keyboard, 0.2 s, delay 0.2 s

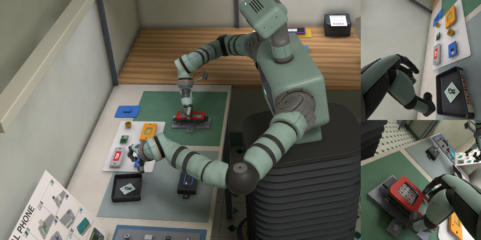R -73 1233 1717, 3 100 0, -14 0 -99, 27, tips 13 13 91, 13 67 91, 5 37 53. L -260 1153 1344, -38 93 2, 49 22 -85, 31, tips 13 -10 91, 13 -69 91, 5 -37 62. Base. Camera 2096, -5 59 81, 100 9 0

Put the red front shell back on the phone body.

R> f5 e1 x15
